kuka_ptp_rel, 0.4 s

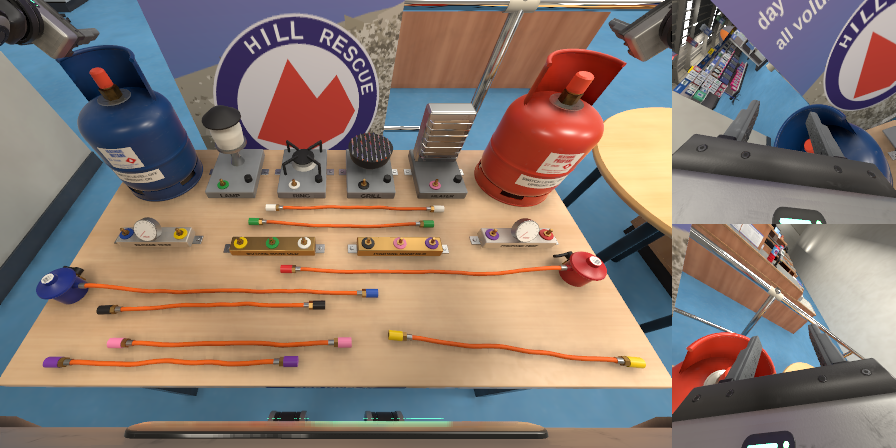R joints 65 61 -55 71 25 -26 -4, 684 -521 1160, 96 -25 -16, -3 -61 79, 66. L joints 90 59 -92 67 43 -23 -4, 704 479 1141, 94 15 -29, -14 -61 -78, 66. Torso joints 460. Base. Head 0 54. Camera 113 0 1323, 58 0 -81, 0 -100 0

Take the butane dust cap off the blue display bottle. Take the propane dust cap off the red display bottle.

R: PTP_REL {A1 3.75, A2 -8.11, A3 3.31, A4 -10.94, A5 13.40, A6 -17.17, A7 7.48}
L: PTP_REL {A1 -0.12, A2 -8.39, A3 5.27, A4 -14.19, A5 12.39, A6 -14.74, A7 10.67}
